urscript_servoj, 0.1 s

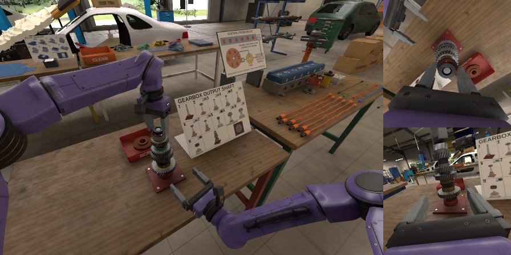R joints 92 32 51 123 -65 71 110, 475 42 113, 72 69 3, 69 -72 0, 93. L joints 126 23 62 71 89 110 164, 578 141 264, 0 0 -100, 34 94 0, 50. Torso joints 670. Base. Camera 137 4 618, 79 3 -62, 4 -100 0
servoj([1.6016, 0.5591, 0.8907, 2.1402, -1.1317, 1.2317, 1.9125]) # right
rq_move(3) # right
servoj([2.1928, 0.3979, 1.0755, 1.2309, 1.5582, 1.9133, 2.8683]) # left
rq_move(119) # left
set_torso([0.670])
set_base([0.000, 0.000, 0.0000])

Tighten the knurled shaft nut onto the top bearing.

servoj([2.1936, 0.4006, 1.0758, 1.2356, 1.5587, 1.9119, 2.5524]) # left
rq_move(227) # left
